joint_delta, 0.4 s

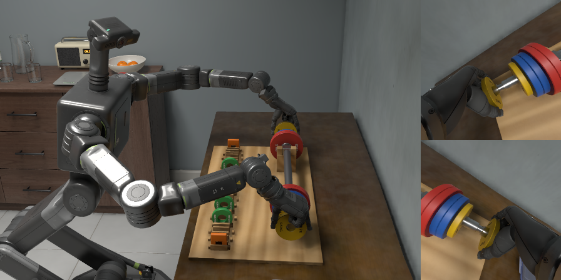R joints 80 46 -62 74 65 -63 26, 673 -307 100, 0 14 -99, 100 1 0, 61, tips 15 -6 124, 15 95 127, 6 45 62, -10 43 56, -22 42 51. L joints 88 53 -77 75 74 -56 27, 662 341 100, 0 -14 -99, -100 -1 0, 56, tips 15 1 125, 14 -95 126, 6 -45 62, -10 -43 56, -22 -42 51. Torso joints 191. Base. Camera 615 -1563 951, -12 90 -42, 99 11 -3

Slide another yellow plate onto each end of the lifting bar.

R502479495522473487544485t502542499i501478501m500500500r500500500l501499501 L501481498525469489550485t502465498i502531501m500500500r500500500l501501500
